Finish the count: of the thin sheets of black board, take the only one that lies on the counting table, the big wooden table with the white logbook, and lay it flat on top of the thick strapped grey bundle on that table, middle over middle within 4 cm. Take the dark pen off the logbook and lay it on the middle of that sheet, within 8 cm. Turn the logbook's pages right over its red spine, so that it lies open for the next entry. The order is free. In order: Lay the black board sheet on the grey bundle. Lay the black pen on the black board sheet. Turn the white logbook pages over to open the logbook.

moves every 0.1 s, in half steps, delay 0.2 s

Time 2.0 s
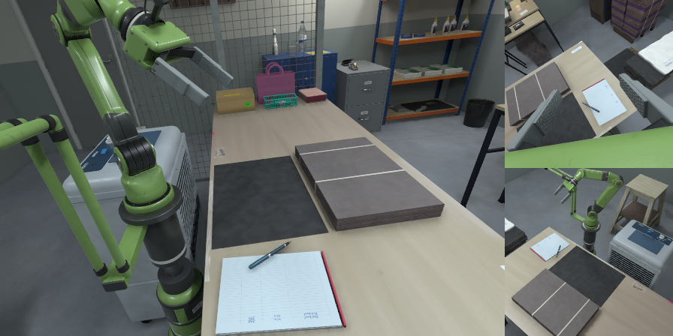C530 R481529367574564479472500404104

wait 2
R502504501499498502500
R506510502496494505500
R511516505493488508500
R514524508490482509500
R519530512487478512500
R522534515483474515500
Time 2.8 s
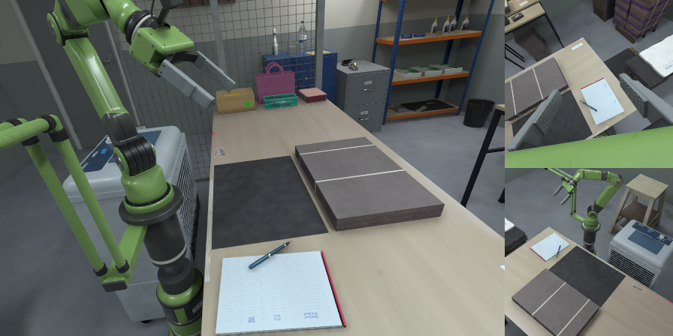C530 R482531368572566481479495402104

R525540519481470516500
R529546525478464517500
R533550531475456518500
R534554538471452518500
R535558547467446517500
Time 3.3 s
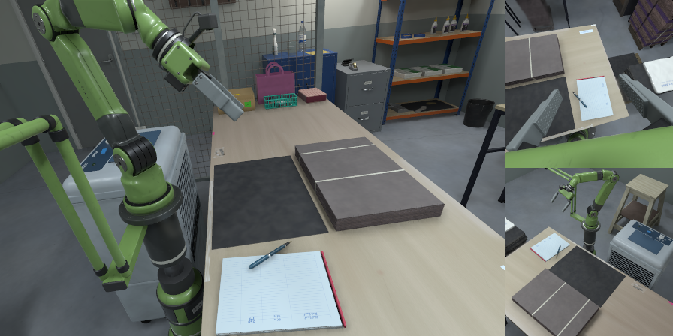C530 R489542374566574488510476403104

R535560557465440518500
R532562565465436516500
R530564575464430515500
R527564582462426513500
R522568593464424509500
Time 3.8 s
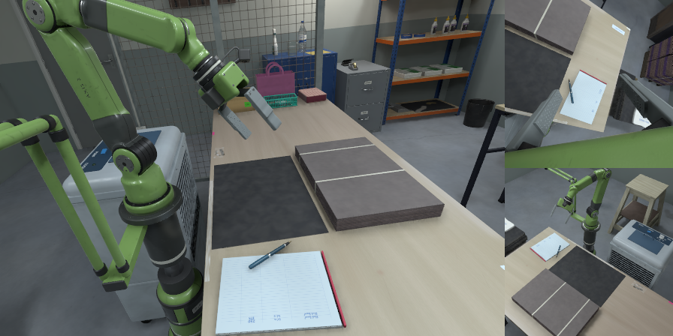C530 R499559388557582497562455436104

R515570606467424508500
R505576614473428508500
R495586623484438508500
R480596630495450511500
R464604630503464514500
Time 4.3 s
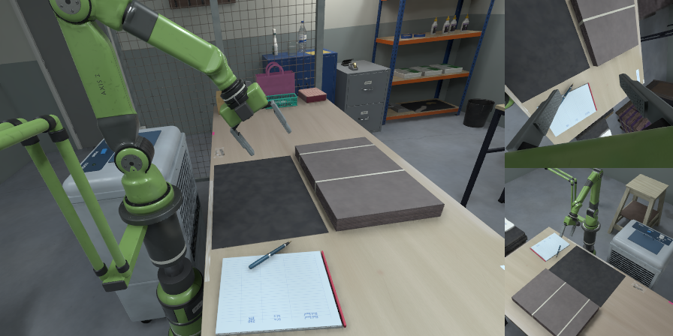C530 R503579416548588507588452506104

R451608620508480518500
R440606605509494521500
R432602589509502521500
R428594572507504520500
R425588558505506519500
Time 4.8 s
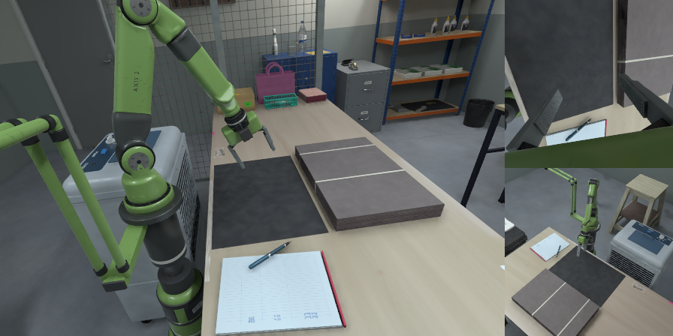C530 R491607448531593518590465526104

R425582547502508516500
R427574535501510513500
R432566524499508513500
R441554517498508510500
R449546509497506507500
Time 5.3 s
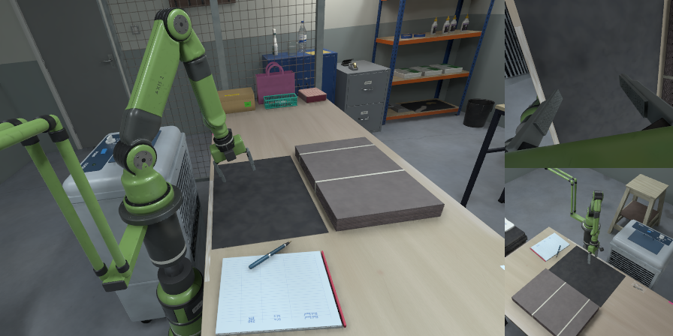C530 R472630460518597519595478520104

R458538502497504507500
R468530500498504506500
R476522501
R485514500499502502500
hold
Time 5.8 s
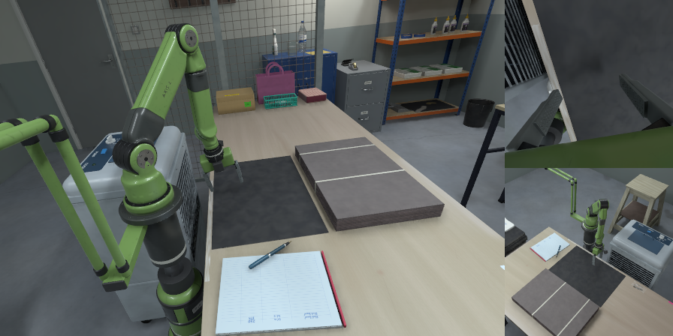C530 R460641462513598516597484517104

hold
hold
R494518498500500504500
R490534498499500508500
R494536500498500510500
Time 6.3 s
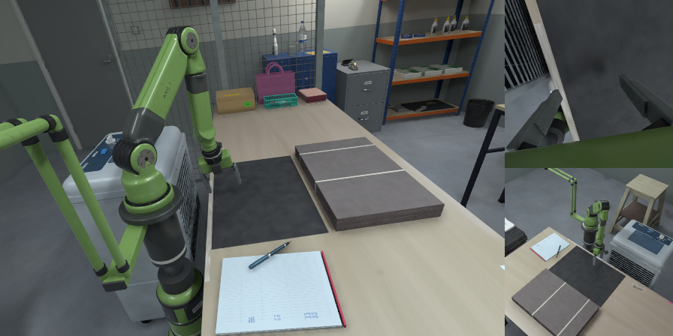C530 R459642462512598515598485516104

R497530501499500508500
R500520500500500504500
R504510502
R508502501
R513502501
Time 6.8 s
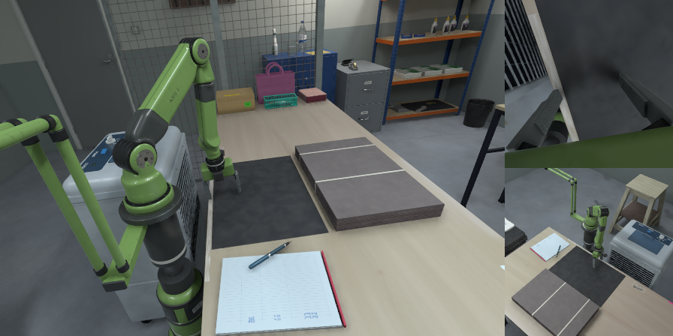C530 R457650462505599515598492516104

R519502501
R524502503
R526502504
R526500504
R523500503
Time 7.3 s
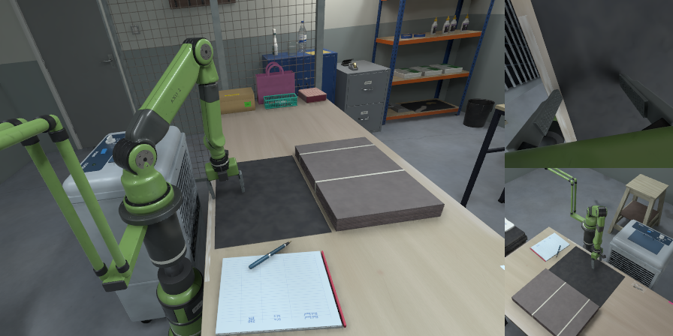C530 R461650462504599514598493516104

R516500502
R512500503
hold
hold
R509496504500498494500
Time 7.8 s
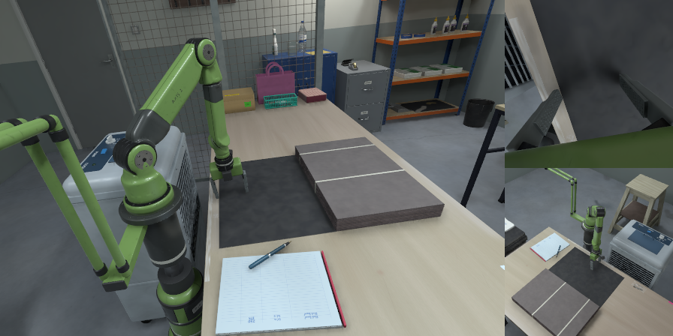C530 R464650462504599514599494516104

R509490504501498492500
R509480504501498487500
R509472504500498483500
R509470504497498481500
R511470505493500480500
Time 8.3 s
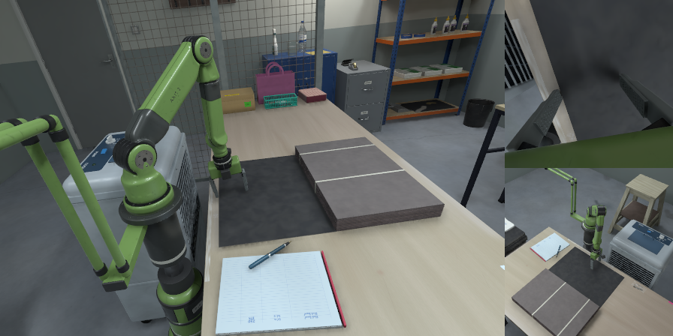C530 R464648462508599514598490516104

R512472503490500481500
R512474503489500485500
R514478503490500487500
R513480505489500489500
R515478506489500489500
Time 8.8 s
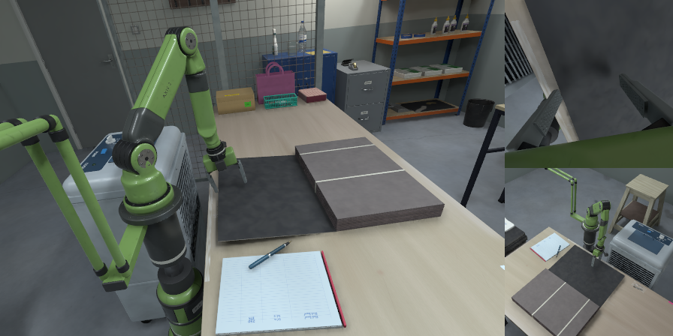C530 R464641462519598506597480516104

R515476506487502488500
R515474506486502488500
R515472506483502489500
R516468504485506490500
R515464500495512485500
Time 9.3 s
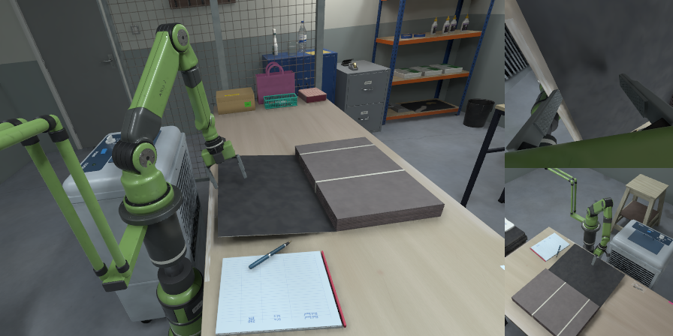C530 R465636462524597493596478515104

R516458498507512483500
R519448501515504484500
R524440503519498486500
R528432505522494483500
R532424507522494479500
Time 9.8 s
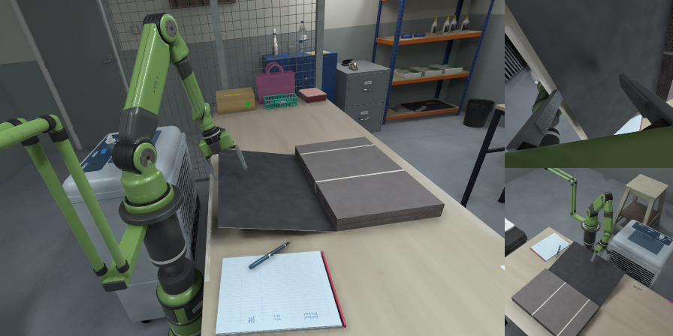C530 R467625461530595493595470508104

R534424507516496476500
R532426507509496478486
R530430506505496478500
R530438506502496479464
R534446507498498480500
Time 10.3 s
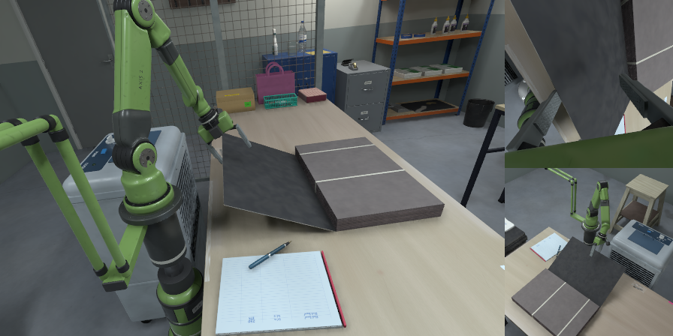C530 R474606462545589508589454507103

R540452508496500479460
R541460506498500480471
R538470502499502480464
R530480501500502483500
R518490503502500486500
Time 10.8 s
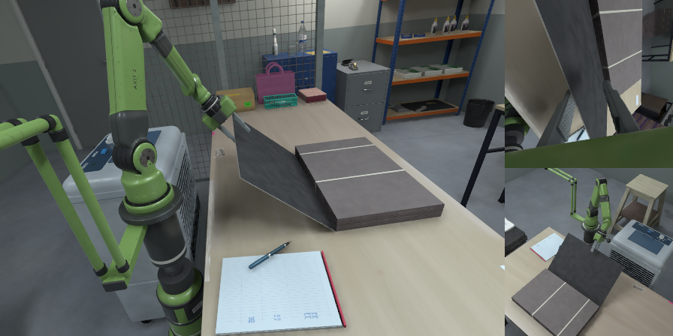C530 R483593464560580508579439509040

R508496501
hold
hold
R500500500500500500476
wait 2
R502498501
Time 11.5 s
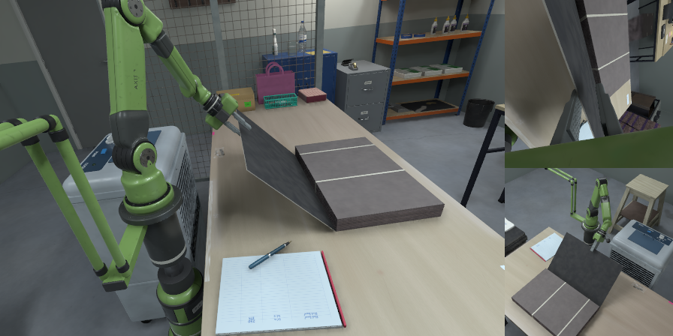C530 R487591464566574508574433509024

hold
hold
R500500500
hold
hold
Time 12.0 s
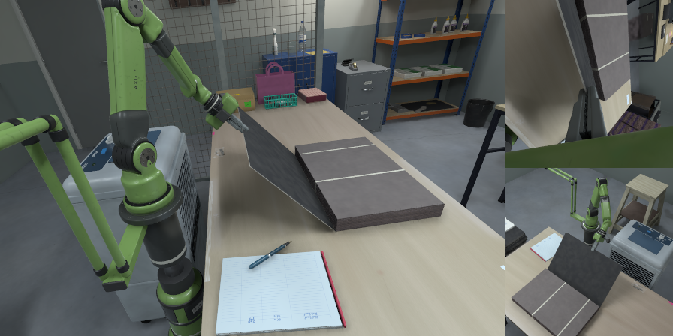C530 R487591464566574508574433508001

hold
R496466498
R494432498499500497500
R506412502502500490500
R523418503504500480500
R554466505503500471500
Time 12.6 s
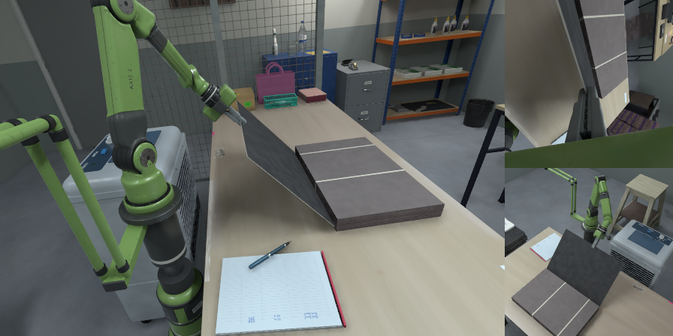C530 R486582464566574507574433509001

R579522508503500467500
R581554507501500470500
R575566507502500473500
R569568506504500474500
R561566505503502476500
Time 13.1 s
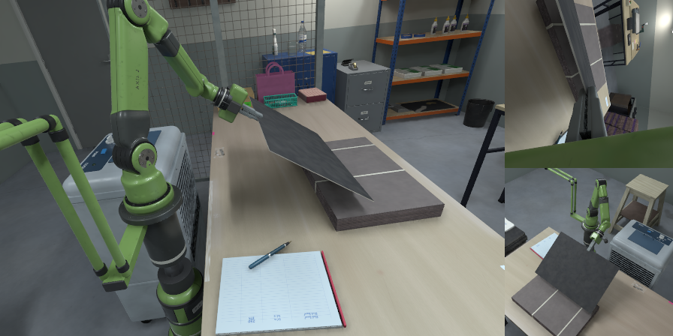C530 R503582466583555510554416507001

R558566506501502477500
R558566506501500477500
R558566506503500477500
R556568506503500477500
R560570507503500477500
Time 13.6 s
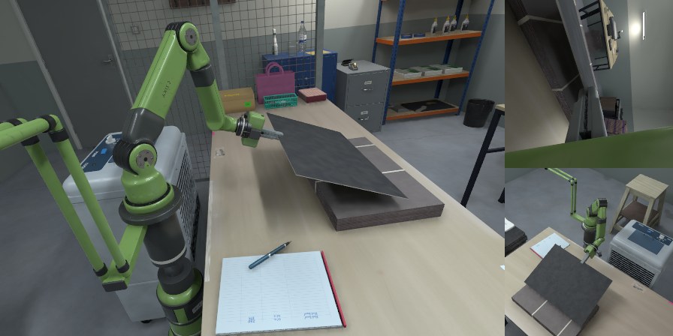C530 R520600468593535511535406504001

R562572506502502479500
R562578506501502481500
R561582505500500483500
R546576504502500486500
R532566502501500487500
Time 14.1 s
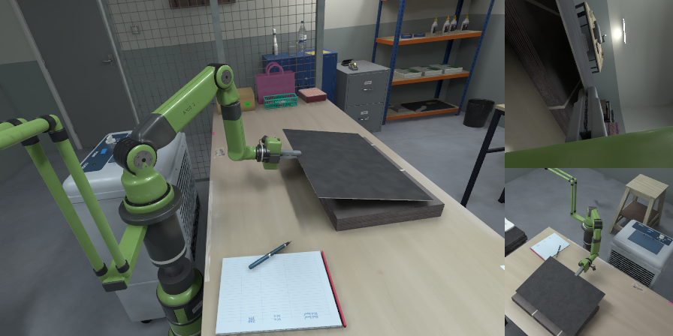C530 R537620470598517511517401502001

R516556502500500489500
R509546499500500494500
R504528500501500498500
R501510498498500504500
hold
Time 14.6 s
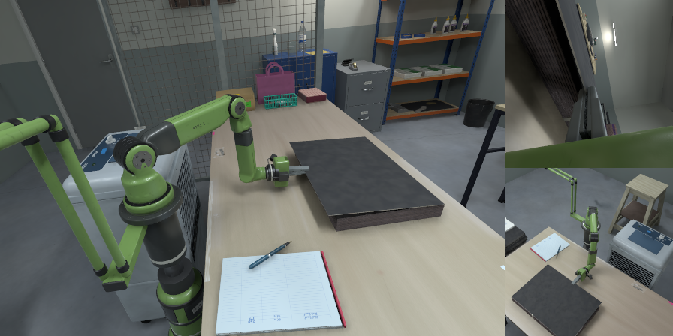C530 R543635470599505512505400501001

hold
hold
hold
R498504499
hold
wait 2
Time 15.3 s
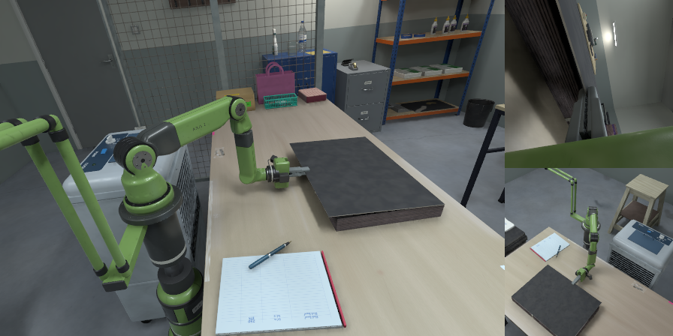C530 R543636470599506512506400501001

R501502498499500502530
hold
R500500500
hold
hold
hold
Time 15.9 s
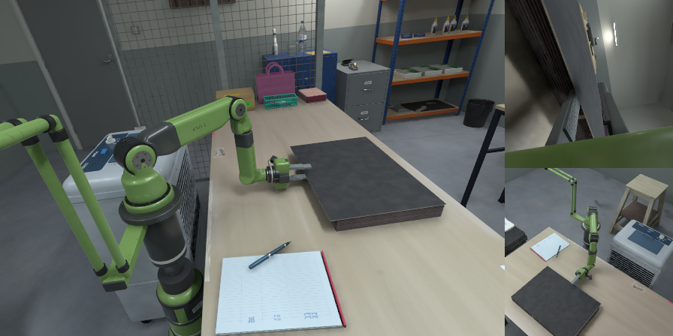C530 R543636470599506512506400501036

R490500498
R473498498
R454496496
R438496492
R445496493
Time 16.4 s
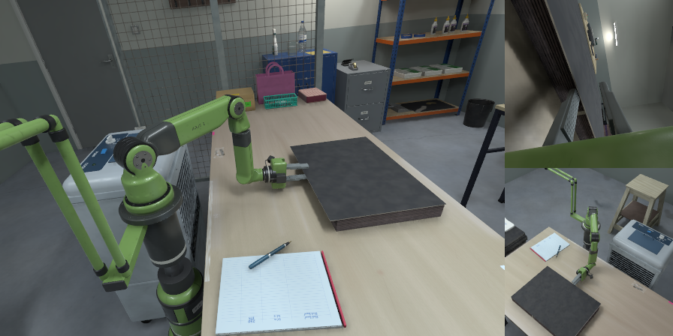C530 R539636470599507512507400501036

R471498497
hold
hold
hold
hold
hold
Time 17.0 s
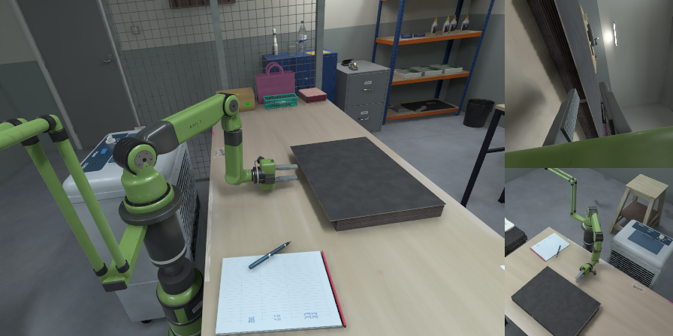C530 R530635469599507512507400501036

hold
R502498501
hold
R500500500
hold
R497500501499498502500
R489492500492488503500
R479486498484476507500
R474484494483472510500
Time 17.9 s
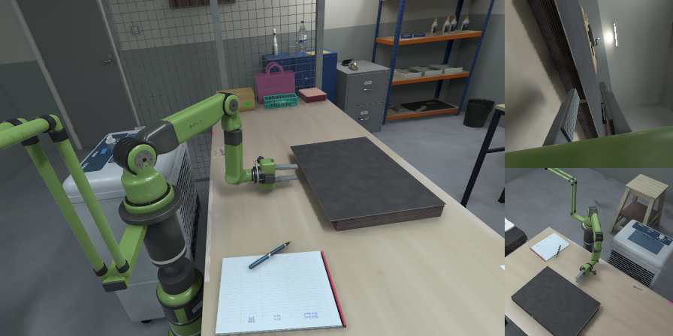C530 R530635469599508513508400502036

R472486489483470510500
R472488484481470510500
R472488478480470511500
R473490472480472511500
R472490467481470510500
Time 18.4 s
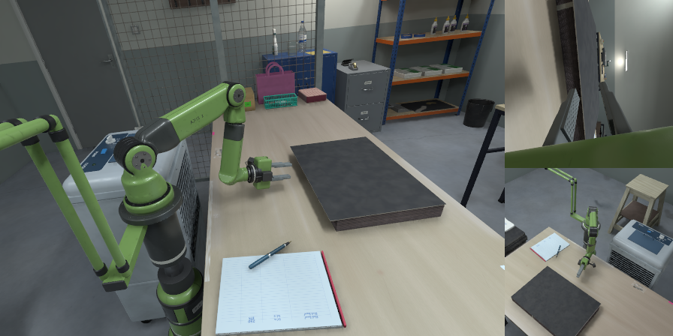C530 R523631466591521537513403522036

R473492465482470508500
R472492458482470508500
R472492456483468506500
R472492452483468504500
R473494450484470502500
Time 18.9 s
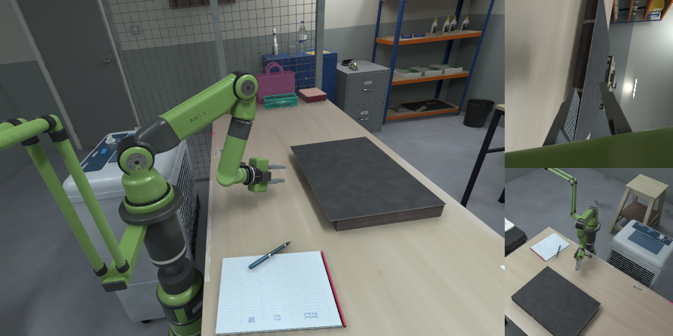C530 R515628456575536555512410543036

R474494448484470502500
R474494446481468499500
R473496444479468498500
R475498440477470497500
R476498436474474494500
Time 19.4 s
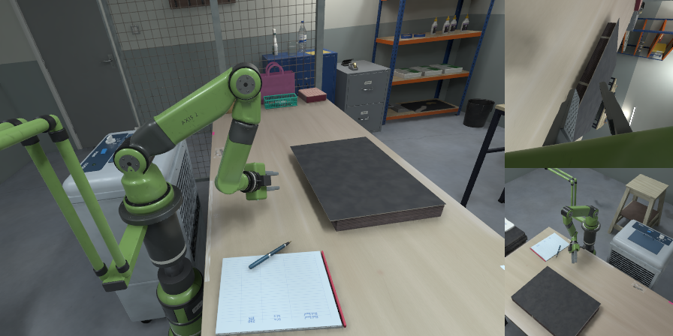C530 R508626441558547567498419559036

R477500434473476493500
R479502435470478494500
R482504432471482492500
R484504433471482492500
R485506431469484492500
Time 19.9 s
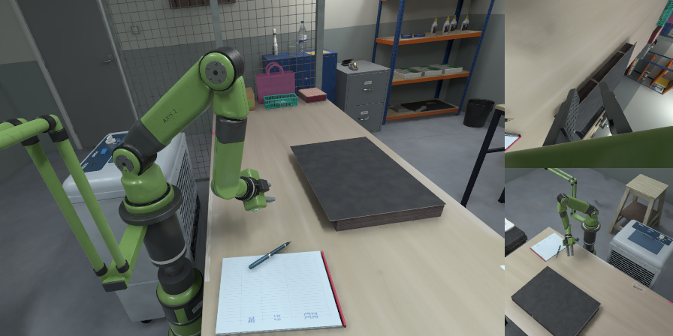C530 R501626424546561565479437575036

R487506430467484491500
R487508430466486493500
R489508431466486493500
R489510431468486493500
R492512430468486493500
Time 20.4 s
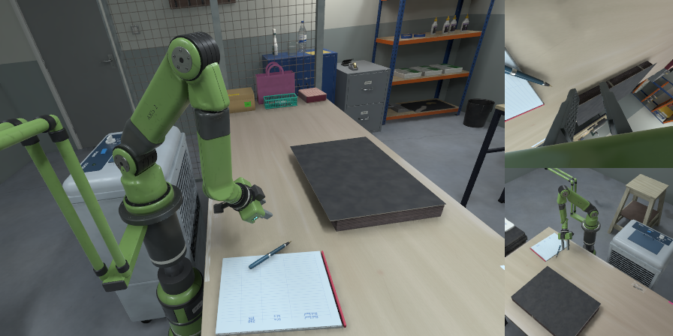C530 R497628404542575551463463585036

R494518429466484493500
R496524429467484495500
R503536441470482499500
R505544455472480499500
R505532476483486500500
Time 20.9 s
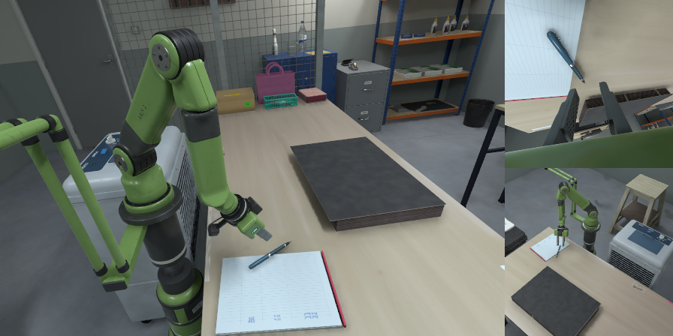C530 R495633385541585533449491585036

hold
hold
hold
hold
R508524507500502500492
R516548515
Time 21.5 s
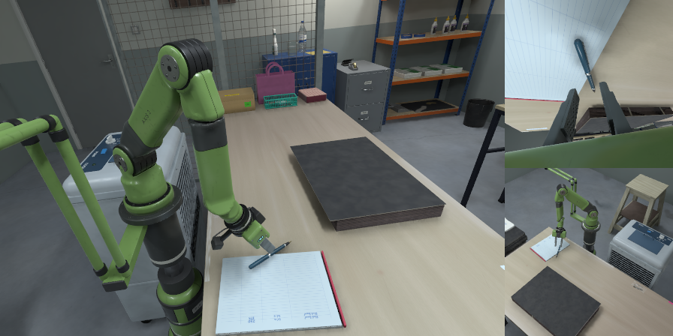C530 R496638381538588528442500581036

R517550516
R517540511
R511528509
R509518506
R504508502
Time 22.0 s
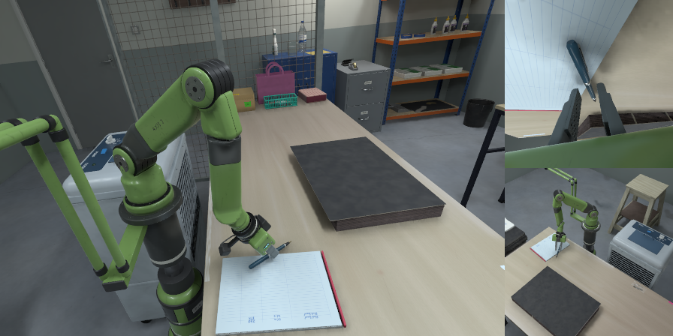C530 R500648384538588527442500582028

hold
hold
R500500500500502500472
hold
hold
